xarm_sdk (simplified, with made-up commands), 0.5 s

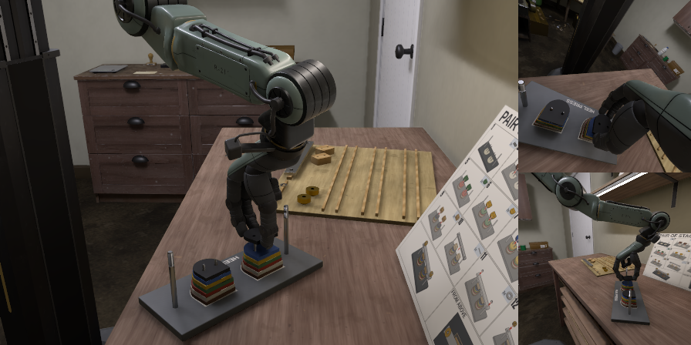R 525 -233 82, 7 -4 -100, -70 71 -8, 41, tips 19 25 148, 31 84 149, 8 86 149, -14 52 67. Base. Camera 737 -925 452, -27 90 -35, 96 28 -2
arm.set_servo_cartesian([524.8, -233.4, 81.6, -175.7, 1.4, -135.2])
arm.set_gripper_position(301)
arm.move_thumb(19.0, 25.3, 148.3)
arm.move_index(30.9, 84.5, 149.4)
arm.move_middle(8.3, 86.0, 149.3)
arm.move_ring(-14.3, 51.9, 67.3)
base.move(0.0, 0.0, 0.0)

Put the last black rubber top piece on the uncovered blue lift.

arm.set_servo_cartesian([524.9, -233.2, 66.2, -175.7, 1.4, -135.2])
arm.set_gripper_position(194)
arm.move_thumb(18.8, 34.6, 146.6)
arm.move_index(29.9, 81.2, 149.0)
arm.move_middle(8.1, 80.9, 147.8)
arm.move_ring(-14.3, 52.0, 67.3)
